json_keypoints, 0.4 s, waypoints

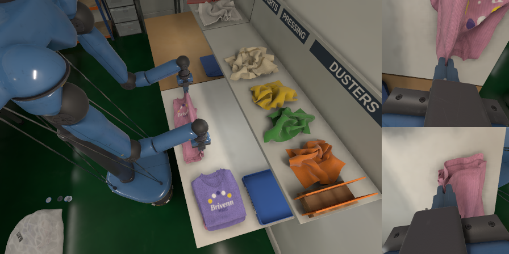R 466 -197 88, 3 0 -100, -100 2 -3, 4. L 478 219 98, 2 0 -100, -100 1 -2, 4. Base. Camera 348 -592 1002, 9 50 -86, 97 -23 -3
{"right": {"points": [462.8, -197.1, 207.5, 478.2, -197.3, 87.9, 454.1, -196.8, 87.2]}, "left": {"points": [475.5, 219.9, 217.6, 465.8, 219.6, 97.4, 490.0, 219.3, 97.8]}, "base": [0.0, 0.0, 0.000]}

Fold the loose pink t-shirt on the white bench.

{"right": {"points": [502.9, -196.7, 183.5, 506.1, -197.1, 62.9, 480.4, -196.3, 64.9]}, "left": {"points": [514.6, 220.3, 189.7, 492.2, 220.1, 71.1, 517.6, 219.3, 69.1]}, "base": [0.2, 0.0, 0.000]}
